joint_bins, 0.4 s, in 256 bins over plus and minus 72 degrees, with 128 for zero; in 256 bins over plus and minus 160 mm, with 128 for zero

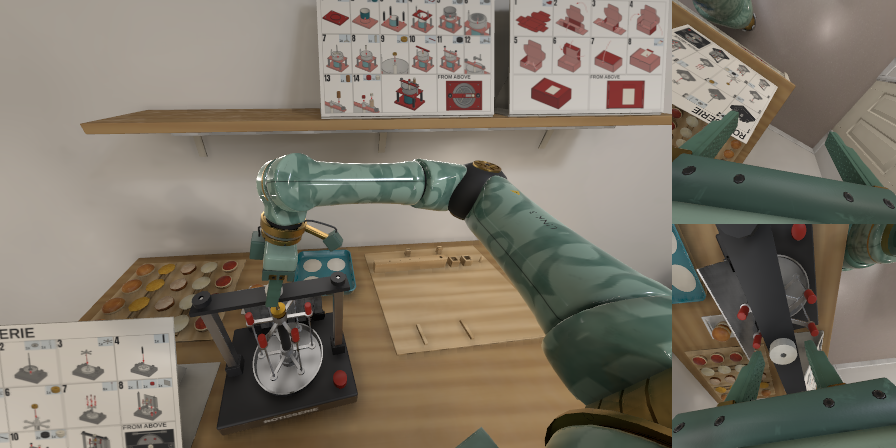R joints 96 31 -85 109 123 -96 30, 414 -48 1215, 6 26 -96, -97 23 0, 52. L joints 118 58 -93 41 145 -148 43, 450 601 1352, 0 0 -100, -1 100 0, 110. Torso joints 487. Base. Head -25 34. Camera 107 -37 1545, 76 -35 -55, -42 -91 0

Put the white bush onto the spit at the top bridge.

139 130 130 126 143 121 129 120 128 128 128 128 128 128 128 255 128 128 128 128 128 128
